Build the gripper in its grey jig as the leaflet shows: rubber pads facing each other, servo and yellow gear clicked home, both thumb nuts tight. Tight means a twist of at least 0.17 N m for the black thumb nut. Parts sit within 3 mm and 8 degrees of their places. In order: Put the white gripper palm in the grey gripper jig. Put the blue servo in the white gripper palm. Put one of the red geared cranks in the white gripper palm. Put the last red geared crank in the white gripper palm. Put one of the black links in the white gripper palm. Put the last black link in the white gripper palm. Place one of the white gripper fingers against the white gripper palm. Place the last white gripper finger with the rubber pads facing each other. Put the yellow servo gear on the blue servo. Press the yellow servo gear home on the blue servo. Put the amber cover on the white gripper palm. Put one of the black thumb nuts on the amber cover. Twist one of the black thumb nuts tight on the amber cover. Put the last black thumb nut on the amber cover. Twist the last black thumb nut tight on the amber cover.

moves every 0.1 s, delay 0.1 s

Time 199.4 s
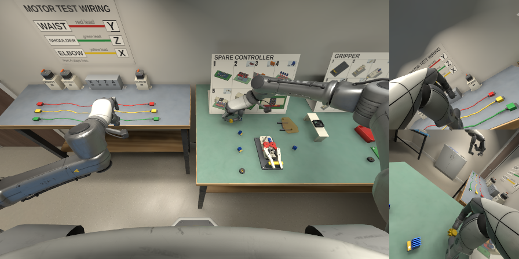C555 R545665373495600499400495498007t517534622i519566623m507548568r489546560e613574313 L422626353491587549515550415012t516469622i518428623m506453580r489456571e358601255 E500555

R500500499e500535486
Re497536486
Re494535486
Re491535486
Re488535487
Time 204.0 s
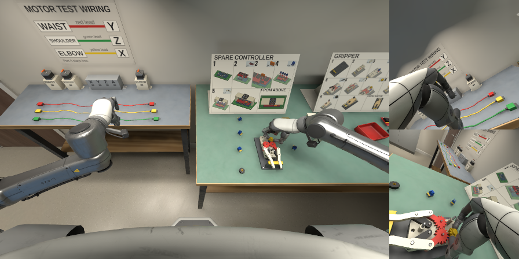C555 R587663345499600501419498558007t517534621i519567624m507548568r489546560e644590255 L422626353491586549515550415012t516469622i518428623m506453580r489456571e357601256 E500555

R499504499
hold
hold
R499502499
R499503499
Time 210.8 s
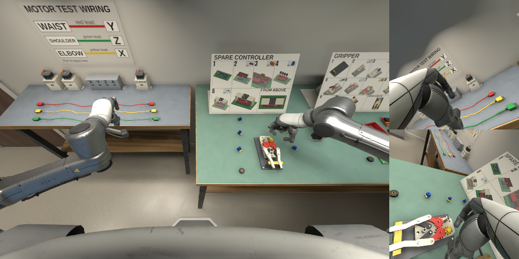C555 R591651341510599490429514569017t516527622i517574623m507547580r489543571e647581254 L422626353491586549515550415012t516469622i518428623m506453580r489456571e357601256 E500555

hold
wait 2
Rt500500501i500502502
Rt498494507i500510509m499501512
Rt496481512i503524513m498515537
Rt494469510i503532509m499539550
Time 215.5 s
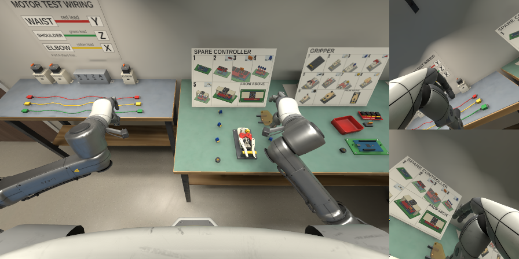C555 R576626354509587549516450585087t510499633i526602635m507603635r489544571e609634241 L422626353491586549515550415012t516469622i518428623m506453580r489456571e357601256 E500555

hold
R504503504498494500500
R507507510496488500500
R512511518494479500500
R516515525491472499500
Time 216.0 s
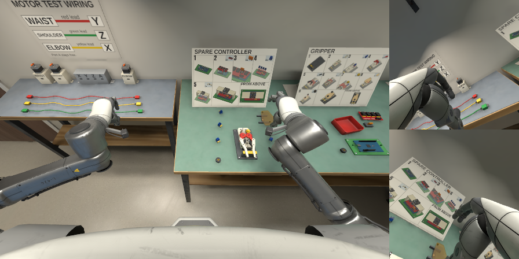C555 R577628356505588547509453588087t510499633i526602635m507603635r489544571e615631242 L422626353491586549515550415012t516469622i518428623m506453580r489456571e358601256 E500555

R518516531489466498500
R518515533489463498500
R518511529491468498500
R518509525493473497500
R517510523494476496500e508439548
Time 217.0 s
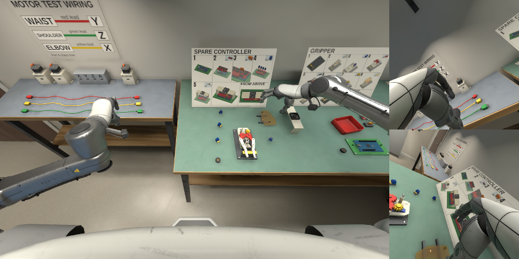C555 R592647383489599512419484557087t510499633i526602635m507603635r489544571e637581281 L422626353491586549515550415012t516469622i518428623m506453580r489456571e357601256 E500555

R510520525494471491500
R507516519495477491500
R504514510496486494500
R502512502498494496500
R502508498
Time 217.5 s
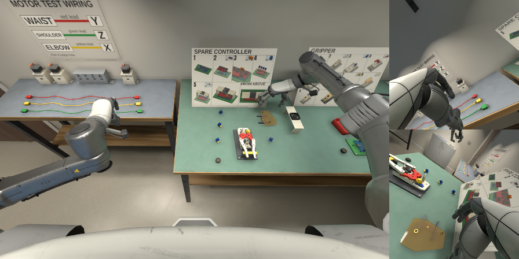C556 R597658394498600500401498515087t510499633i526602635m507603635r489544571e608583312 L422626353491587549515550415012t516469622i518428623m506453580r489456571e358601255 E500555

hold
hold
hold
R499502492
R499505483
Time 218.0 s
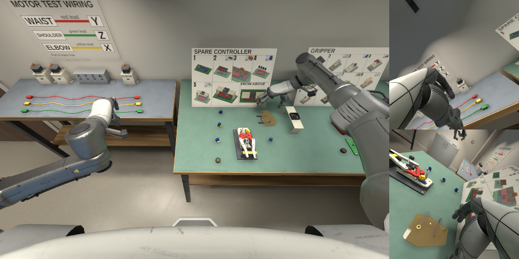C555 R598660394500600500401500514087t510499633i526602635m507603635r489544571e609584312 L422626353491587549515550415012t516469622i518428623m506453580r489456571e357601255 E500555

R499508473
R499510469
R499513472e520508477
R499514480500501500500e511505487
R499513489
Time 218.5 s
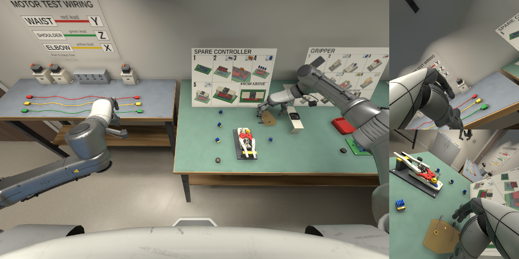C555 R597666382501600500401501515087t510499633i526602635m507603635r489544571e621588299 L422626353491586549515550415012t516469622i518428623m506453580r489456571e357601255 E500555

R499512495
hold
R499501499
hold
hold
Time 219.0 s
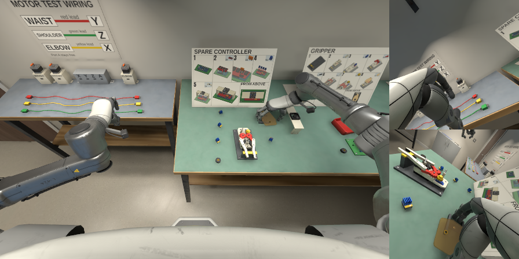C555 R597670380501600500401501515087t510499633i526602635m507603635r489544571e621590298 L422626353491587549515550415012t516469622i518428623m506453580r489456571e357601255 E500555

R500499499
Rt501503500i500499500m500498500
Rt501507500i500495500m500495500
hold
Rt501506500i500495500m500495500
Rt501506501i500495500m500495500
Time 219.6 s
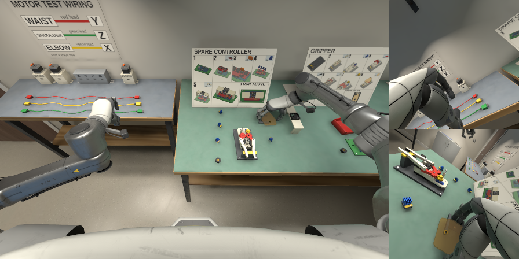C555 R597670380501600500401501515077t511505633i525598635m507599635r489544571e621590298 L422626353491587549515550415012t516469622i518428623m506453580r489456571e357601255 E500555

Rt501506501i500495500m500495500
Rt501505500i500495500m500495500
Rt500501500i500499500m500499500
Rt500505500i500498500m500498500r500500499
Rt500511499i500496500m500496499r500500497
Rt501514499i499494500m500494499
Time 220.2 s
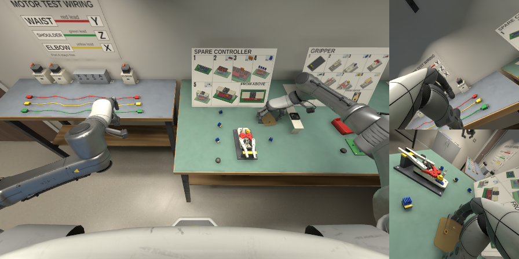C555 R597670380501600500401501515070t512508634i526594635m507594635r489544571e621590298 L422626353491587549515550415012t516469622i518428623m506453580r489456571e357601255 E500555

Rt500513499r500500497
Rt501514499i499492500m500492499r500500497
Rt501514499r500500497
Rt500514499r500500497
R500497499t500514499i500492500r500501497
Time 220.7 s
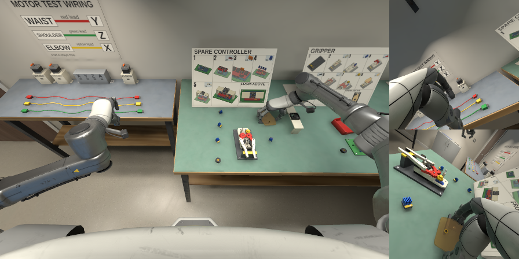C555 R597670380501600500401501515067t512510634i525594635m507594635r489544566e621590298 L422626353491586549515550415012t516469622i518428623m506453580r489456571e357601255 E500555

R500490499t500514499r500501497
R499480498t500514499r500501497
R493470492503500499500t500514500
R485465483506501499500t500514500r500501498
R472469469509502499500t500514499
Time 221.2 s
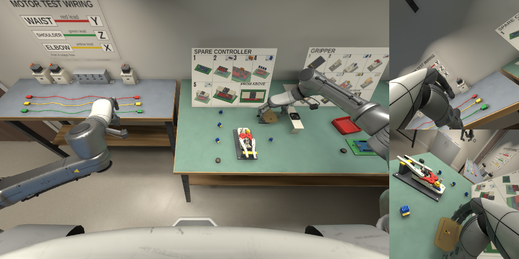C556 R595661379502600503401501515067t512510634i526594635m507594635r489545562e626587295 L422626353491587549515550415012t516469622i518428623m506453580r489456571e357601255 E500555

R461477459510502499500t501514499r500502499
R455483454507502500500t501514499e524488467
R454486455503503502500t501514499
R455494457498503503500t501514499
R457500459494503503500t501514499
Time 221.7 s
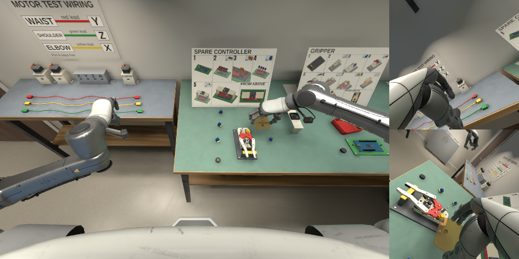C555 R574650359504599514402501521067t512510634i526593635m507593635r489547560e640580277 L422626353491586549515550415012t516469622i518428623m506453580r489456571e357601256 E500555

R463500464491502502500t501514499
R470499471490502502500t501514499
R481504483492501501500t501514499
R492510492t501514499
R498508497t501514499
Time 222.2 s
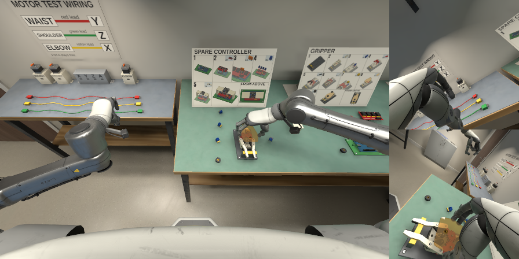C555 R559653344502600500403502524067t512510634i526593635m507593635r489547560e639584276 L422626353491587549515550415012t516469622i518428623m506453580r489456571e357601256 E500555

R500503498500500501500t501514499
Rt501514499
Rt501514499
Rt501514499
Rt501514499
Rt501514499
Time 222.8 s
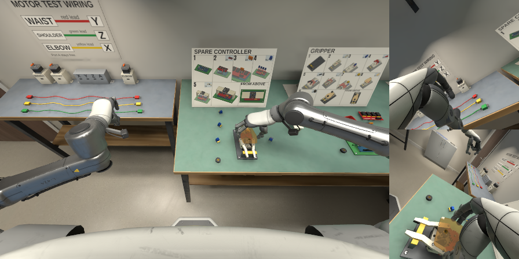C555 R559654344501600500403501524067t512510634i526593635m507593635r489547560e639584276 L422626353491587549515550415012t516469622i518428623m506453580r489456571e357601255 E500555

R500500500500501499500t501514499
R500500500499501498500t501514499
R500501499t501514499
R500502499500501499500t501514499
R500503499t501514499
R500503499t501514499
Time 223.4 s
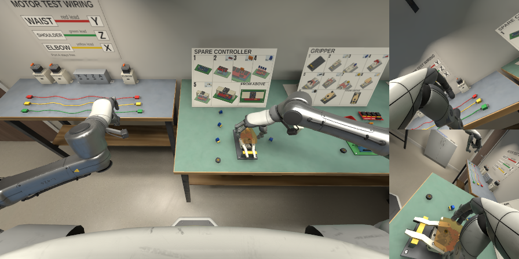C555 R559655344503600499403503525067t512510634i526593635m507593635r489547560e639585276 L422626353491587549515550415012t516469622i518428623m506453580r489456571e357601255 E500555

R500502500t501514499
R500501500t501514499
R499500499t501514499
R499501499
R499501498
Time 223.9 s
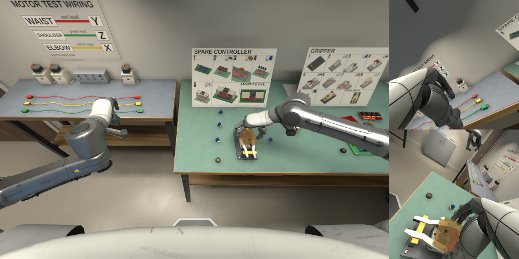C555 R559656345503600499403503526067t512509634i526593635m507593635r489547560e638586277 L422626353491586549515550415012t516469622i518428623m506453580r489456571e357601256 E500555

R500501498
R501501498
R502501499
R501502499
R500502500
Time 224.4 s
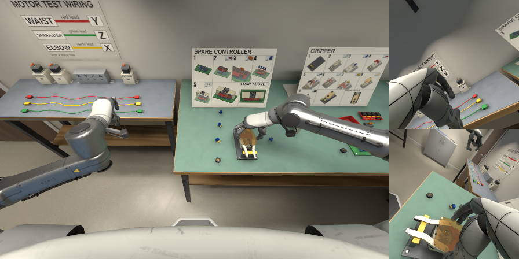C555 R559657344503600499403503526067t512509634i526593635m507593635r489547560e638586276 L422626353491587549515550415012t516469622i518428623m506453580r489456571e357601255 E500555

R499503500
R499503499
R500503499
R500502499
R500501499
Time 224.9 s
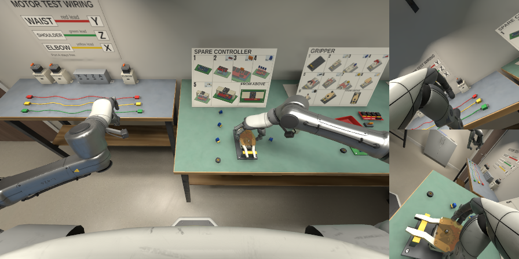C555 R559659344503600499403503526067t512509634i526593635m507593635r489547560e638587276 L422626353491587549515550415012t516469622i518428623m506453580r489456571e357601255 E500555

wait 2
Rt501511500i499495500m499495500
Rt500504500i500498500m500498500
Rt500499500i500501500m500501500
hold
Rt500499500i500501500m500501500
Ri500501500m500501500
Rt500497500i500503500m500503500
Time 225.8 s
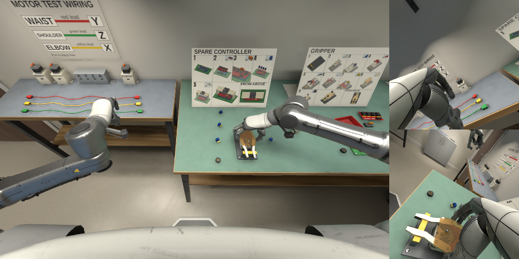C555 R559659344503600499403503526071t511507634i526595635m507595635r489547560e638587276 L422626353491587549515550415012t516469622i518428623m506453580r489456571e357601256 E500555

Rt499494500i500506500m500506500r500499503
Rr500497506
Rm500503500r500497507
Rt500499500r500498507
Rr500499505
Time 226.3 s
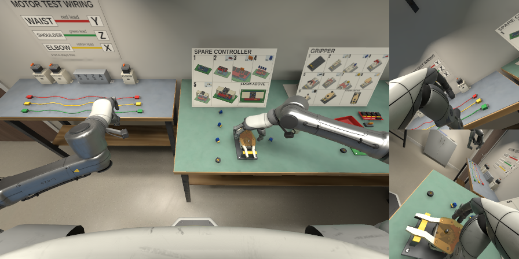C555 R559659344503600499403503526083t511501634i526600635m507600635r489544567e638587276 L422626353491586549515550415012t516469622i518428623m506453580r489456571e357601256 E500555

hold
hold
R500498499r500500501
R500492499
R500485499
R500479499
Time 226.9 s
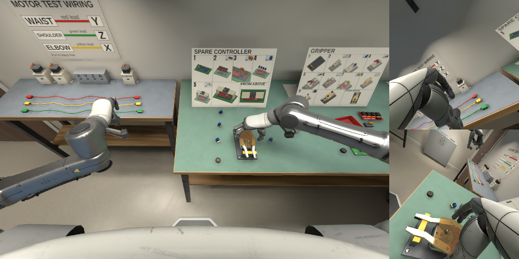C555 R559658344503600499403503526083t511501634i526600635m507600635r489543571e638587276 L422626353491587549515550415012t516469622i518428623m506453580r489456571e357601255 E500555

R500476499
R500479499
R500485499
R500491499
hold
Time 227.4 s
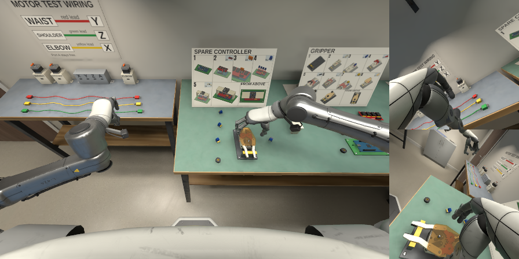C555 R559648344503600499403503526083t511501634i526600635m507600635r489543571e640581277 L422626353491586549515550415012t516469622i518428623m506453580r489456571e357601256 E500555

hold
hold
Ri499500500m500499500
Rt500498500i497504500m499487499
Rt499493500i494508500m498459480
Rt499490500i493509500m499452459
